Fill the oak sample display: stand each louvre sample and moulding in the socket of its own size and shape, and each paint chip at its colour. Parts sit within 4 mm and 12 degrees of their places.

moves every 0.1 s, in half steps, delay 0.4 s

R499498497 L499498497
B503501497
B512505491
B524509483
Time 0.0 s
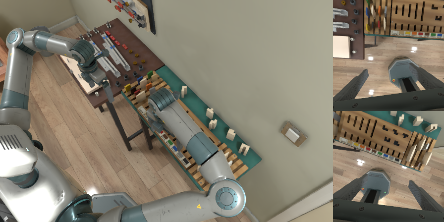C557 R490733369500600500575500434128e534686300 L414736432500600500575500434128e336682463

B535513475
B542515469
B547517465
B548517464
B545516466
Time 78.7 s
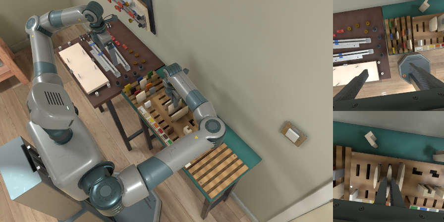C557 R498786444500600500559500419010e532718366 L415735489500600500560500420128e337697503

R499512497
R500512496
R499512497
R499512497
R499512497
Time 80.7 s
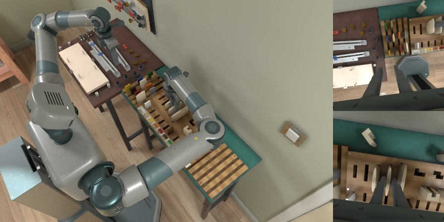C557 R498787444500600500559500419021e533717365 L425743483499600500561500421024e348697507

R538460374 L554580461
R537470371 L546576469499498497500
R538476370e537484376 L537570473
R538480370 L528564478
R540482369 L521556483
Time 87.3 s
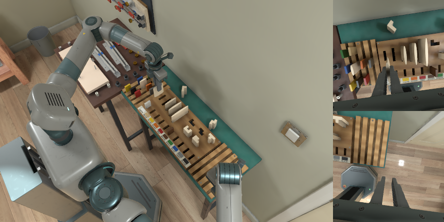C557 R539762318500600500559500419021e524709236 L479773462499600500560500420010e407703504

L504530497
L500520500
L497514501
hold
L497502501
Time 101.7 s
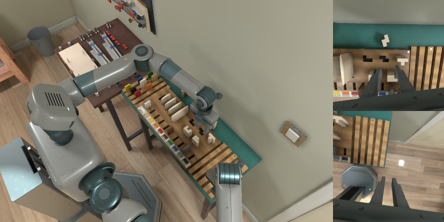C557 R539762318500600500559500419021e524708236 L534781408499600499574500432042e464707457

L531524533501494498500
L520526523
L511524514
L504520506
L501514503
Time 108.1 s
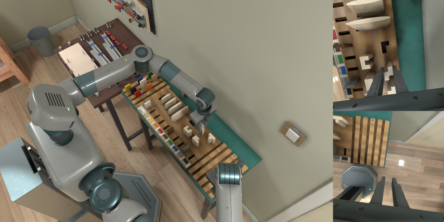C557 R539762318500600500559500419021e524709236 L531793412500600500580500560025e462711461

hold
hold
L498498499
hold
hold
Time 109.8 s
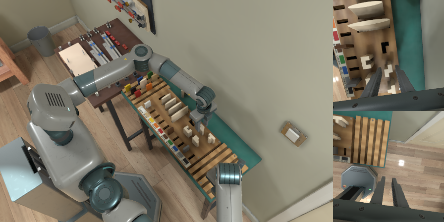C557 R539762318500600500559500419021e524709236 L530786413500600500581500559042e460706462

L464498622517546506500
L465504621520548505500
L466506617520548505500
L467508611518544504500
L471508603516540503500e460490538
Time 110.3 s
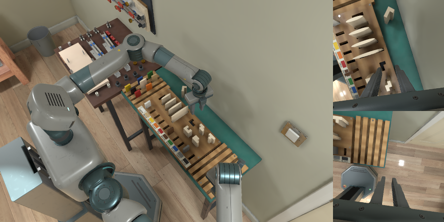C557 R539762319500600500559500419021e524709236 L524779436497600509593500538042e452701473

L472512595515536501500
L476512588513532500500
L476512577512526499500
L480512570509520500500
L483514558507516499500
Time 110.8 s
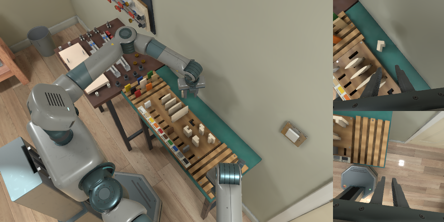C557 R539762318500600500559500419021e524709236 L517781460499597522600500505042e442699483

L485516550504512500500
L488516539504508500500
L489516528503506499500
L494512517
L495510511
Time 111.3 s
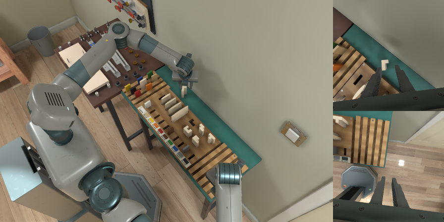C557 R539762318500600500559500419021e524709236 L513784475504596529599500487042e434700490

hold
hold
hold
L496514500
L496530500
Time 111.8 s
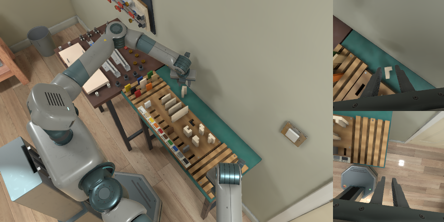C557 R539762318500600500559500419021e524709236 L512787480505595530599500484042e431702491

L496546500
L496550500
L496544500
L497532501
L497518501
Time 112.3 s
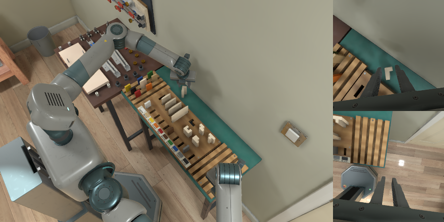C557 R539762318500600500559500419021e524709236 L511792480505595530599500484042e432704491

hold
hold
hold
L498498499500500500460
L498498499500500500460
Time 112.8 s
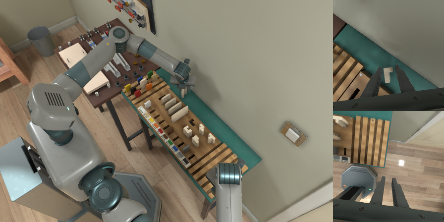C557 R539762318500600500559500419021e524709236 L511799480505595530599500484042e432708491

L498498499500500500463
hold
L496496500
L496486500
L496470498
L499442493500498500500
L501418485500496500500
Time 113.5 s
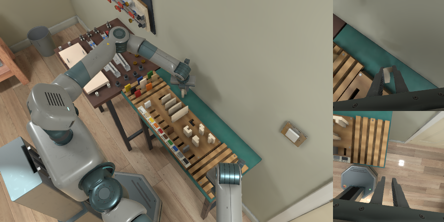C557 R539762318500600500559500419021e524709236 L511799480505595530599500484025e433709491

L503400466500488500500
L504396444500482500500
L507406424500470500500e546444455
L509422411499462502500
L509440402499452502500
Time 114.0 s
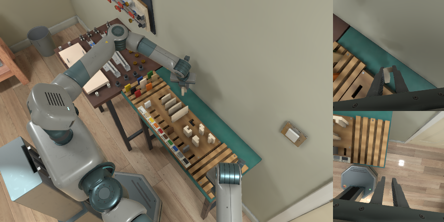C557 R539762319500600500559500419021e524709236 L512788479505595531599500485025e433702490

L510456396500446500500
L509474393500444500500
L511484394500444500500
L508496400500448500500
L507510406500454500500
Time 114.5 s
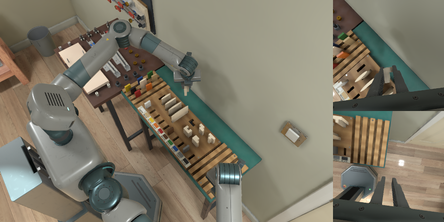C557 R539762318500600500559500419021e524709236 L514771461496595530599500511025e444692479

L506526417501464498500
L507538430501472498500
L504548444500480500500
L504554460498488499500
L501554474498494499500
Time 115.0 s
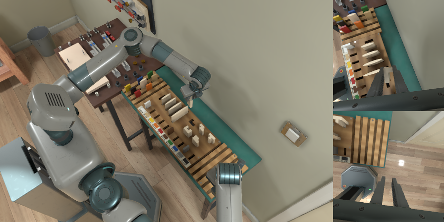C557 R539762318500600500559500419021e524709236 L517770439485595527588500548025e457693465

L500548487499496497500
L497540492
L497532496
L498522499500500500500
L498514499
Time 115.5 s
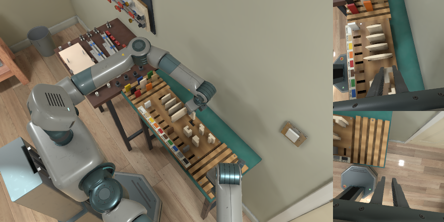C557 R539762318500600500559500419021e524709236 L519780429481595525581500559025e462701459

hold
hold
hold
L496500500
L496504500
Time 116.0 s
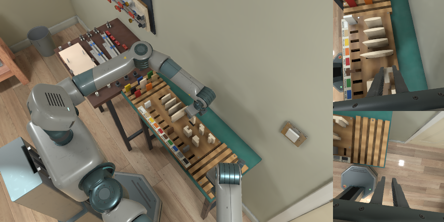C557 R539762318500600500559500419021e524709236 L519787428481595525581500559025e463704459

L496508500
L497510501
L497512501
L497512501
L496512500
L496512500
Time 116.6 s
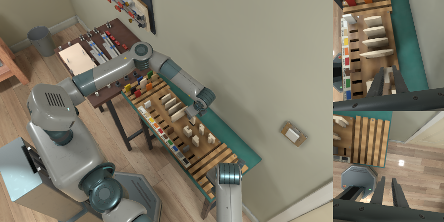C557 R539762318500600500559500419021e524709236 L519788428482595525581500559025e463705459

L496512500
L497512501
L497512501
L497512501
L497512501
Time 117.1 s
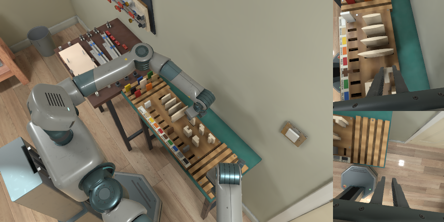C557 R539762318500600500559500419021e524709236 L519791428482595525581500559025e463707459

L497512501
L498512499
hold
hold
L496500500
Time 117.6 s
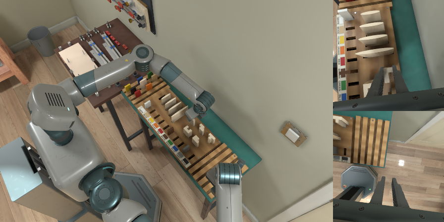C557 R539762318500600500559500419021e524709236 L519794428481595525581500559025e463709459

hold
hold
hold
L497498501500500500511
L497494501
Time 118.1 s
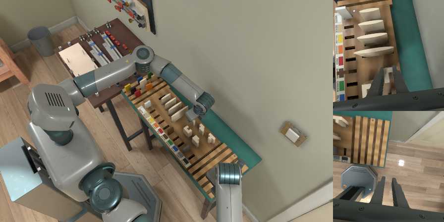C557 R539762318500600500559500419021e524709236 L519795428482595525581500559025e463709459

L497486501
L497472501
L497450501
L494434504500502500500
L476434522498510499500
L458448542496520498500
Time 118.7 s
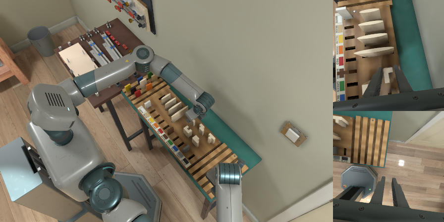C557 R539762318500600500559500419021e524709236 L519794428481595525581500559036e463708459

L439466564493534497500
L429478575491546496500e421470595
L425486579490556498500e407478602
L425490577490562498500
L427494574489564499500
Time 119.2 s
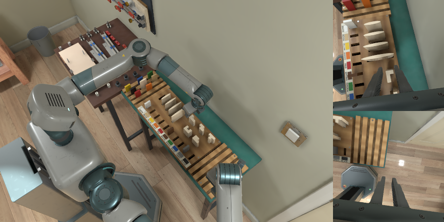C557 R539762318500600500559500419021e524709236 L515783433484595525585500553036e456700468

L428496572487566500500
L429498570486568502500
L429500570486570502500
L427500569488570503500
L425500569488570503500
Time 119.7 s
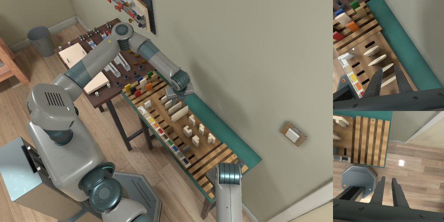C557 R539762318500600500559500419021e524709236 L499781449497598522599500512036e434697489

L425498569488568506500
L425500569490566506500e393506540
L429500566492560507500
L431502565492554507500
L436502560494548508500
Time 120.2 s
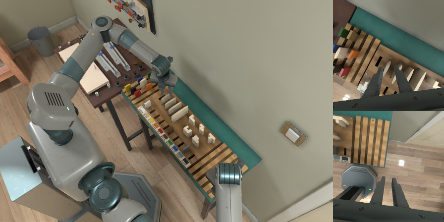C557 R539762318500600500559500419021e524709236 L484781464505599511592500461036e407700503

L439504558495542506500
L445506551497534505500
L452508546497528505500
L460514538498520504500
L467518531498516504500
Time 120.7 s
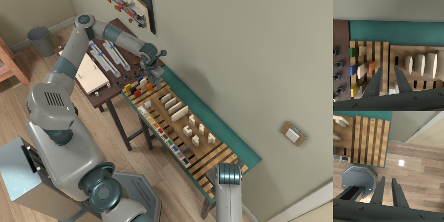C557 R539762318500600500559500419021e524709236 L469781478503600502568500427036e388701508

L477524520
L489526510
L495522502
L498514499e504500500
L498506499
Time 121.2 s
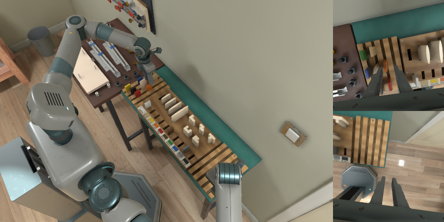C557 R539762319500600500559500419021e524709236 L460784486500600500553500415036e379704510

hold
hold
hold
L498498499500500500487
hold
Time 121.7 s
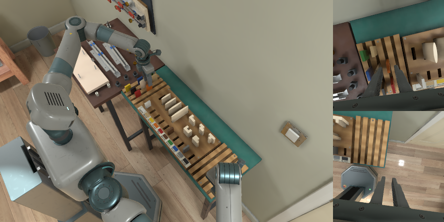C557 R539762319500600500559500419021e524709236 L459788487500600500553500415036e379705510

hold
hold
L497506501
L496520500
L496534500
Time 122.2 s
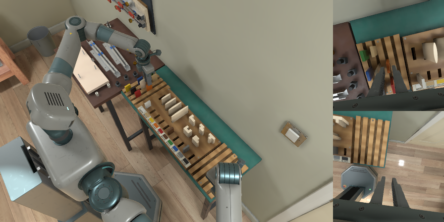C557 R539762319500600500559500419021e524709236 L459788487500600500553500415023e379705510

L496544500
L498544499
L498536499
L498524499
hold
hold
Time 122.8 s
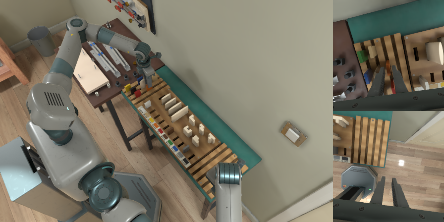C557 R539762319500600500559500419021e524709236 L459795487499600500553500415023e380708510

hold
hold
L498498499500502500477
hold
hold
hold
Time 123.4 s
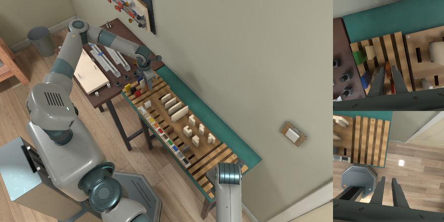C557 R539762319500600500559500419021e524709236 L459798487500600500553500415023e380710510

L498492499
L498482499
L499458497
L500432496
L505414480498498499500e501458498
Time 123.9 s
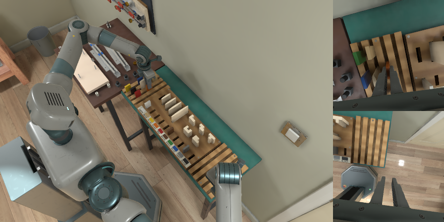C557 R539762319500600500559500419021e524709236 L459798487499600500552500415009e380710510

L510408456
L518418429
L526436404500498500500
L533456389500496500500
L534470381500494500500e592476479
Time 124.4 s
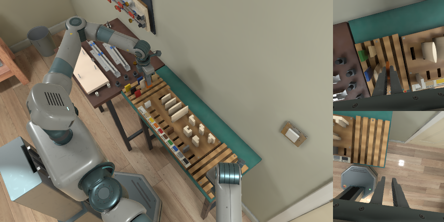C557 R539762319500600500559500419021e524709236 L460785484500600500553500415009e380703510

L533482379500494500500e599476474
L533490380498494499500e599480469
L530498386498494499500
L528504394498494499500
L526510404
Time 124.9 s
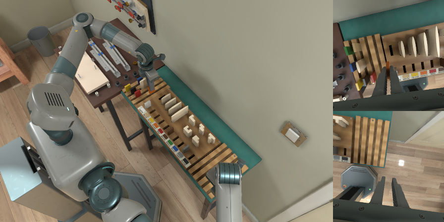C557 R539762319500600500559500419021e524709236 L468775462500600501555501417009e396697506

L523518414498496499500
L519526427
L516532439
L512536452e546518478
L507540466
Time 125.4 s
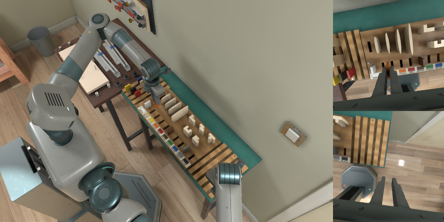C557 R539762318500600500559500419021e524709236 L475776439500600500558500419009e416696499

L504538478
L502532487
L500524496
L498518499
hold
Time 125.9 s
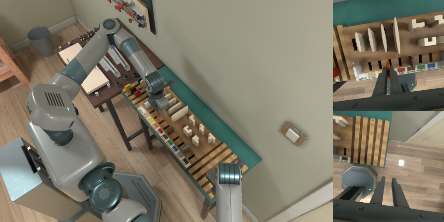C557 R539762318500600500559500419021e524709236 L478784429500600500559500419009e426700494

hold
hold
hold
L496502500
L496506500500498500500
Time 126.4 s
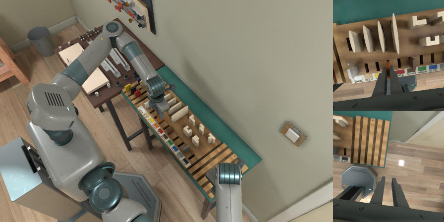C557 R539762318500600500559500419021e524709236 L478788428500600500559500419009e427703494

L496510500
L497512501
L497514501
L497514501
L497512501
L497512501
L497512501
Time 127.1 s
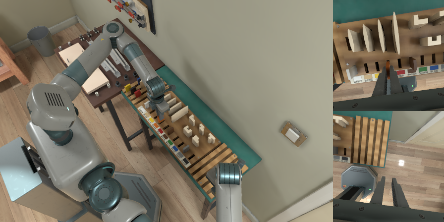C557 R539762318500600500559500419021e524709236 L478790428500600500560500420009e427704494

L496514498
L496514498
L496514500
L497512501
L497512501
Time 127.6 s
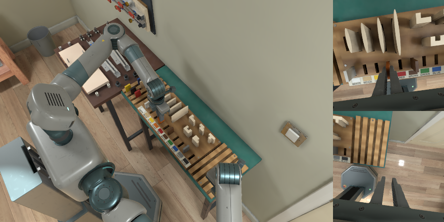C557 R539762318500600500559500419021e524709236 L478793428500600500560500420009e428706494

L497508501
L498504499
hold
hold
hold
